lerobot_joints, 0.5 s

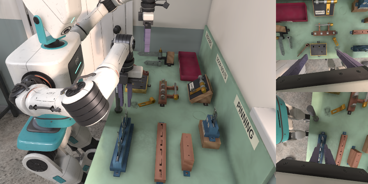R joints 116 36 -92 115 -65 93 -4, 356 -115 1020, 0 0 -100, 99 -11 0, 19. L joints 130 40 -100 86 119 -108 47, 449 231 1134, 0 0 -100, 0 -100 0, 128. Torso joints 312. Base. Camera 401 -770 1545, 1 81 -58, 100 0 2
{"right_j1.pos": 116.4, "right_j2.pos": 35.9, "right_j3.pos": -91.8, "right_j4.pos": 115.2, "right_j5.pos": -64.6, "right_j6.pos": 93.2, "right_j7.pos": -4.0, "right_grip.pos": 15, "left_j1.pos": 129.6, "left_j2.pos": 40.4, "left_j3.pos": -100.3, "left_j4.pos": 85.6, "left_j5.pos": 119.2, "left_j6.pos": -107.8, "left_j7.pos": 47.2, "left_grip.pos": 100, "t1.pos": 311.6, "forward.pos": 0.0, "left.pos": 0.0, "turn_left.pos": 0.0}

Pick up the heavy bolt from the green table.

{"right_j1.pos": 116.5, "right_j2.pos": 35.9, "right_j3.pos": -91.7, "right_j4.pos": 115.2, "right_j5.pos": -64.6, "right_j6.pos": 93.2, "right_j7.pos": -3.9, "right_grip.pos": 66, "left_j1.pos": 129.6, "left_j2.pos": 40.4, "left_j3.pos": -100.3, "left_j4.pos": 85.6, "left_j5.pos": 119.2, "left_j6.pos": -107.8, "left_j7.pos": 47.2, "left_grip.pos": 100, "t1.pos": 311.4, "forward.pos": -0.2, "left.pos": 0.0, "turn_left.pos": 0.0}
